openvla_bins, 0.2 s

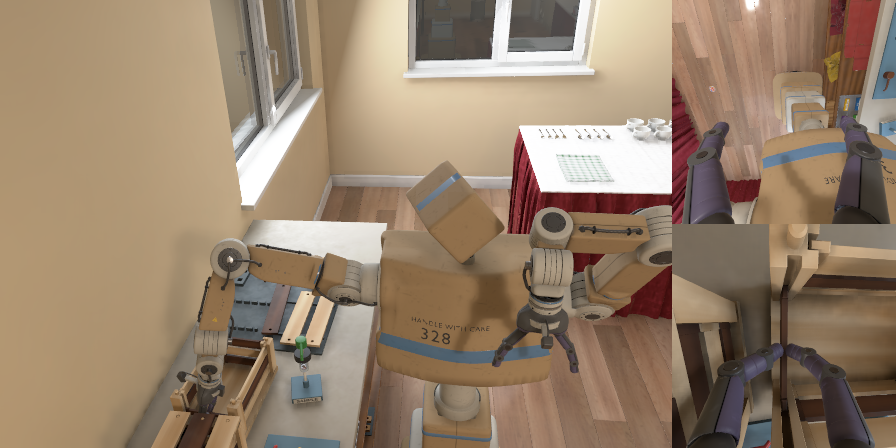R -346 510 1529, -16 77 62, 27 -57 77, 0, tips 0 -8 145, 0 8 146. L 399 280 1126, 6 86 51, -98 -4 18, 126, tips 0 75 146, 0 -74 147. Base. Camera 1271, -6 -86 -50

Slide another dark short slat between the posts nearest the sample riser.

130 140 135 129 126 128 0 128 128 128 128 128 128 128 128 128 128 128 128 255 128 128 128 128 128 128 128 128 128
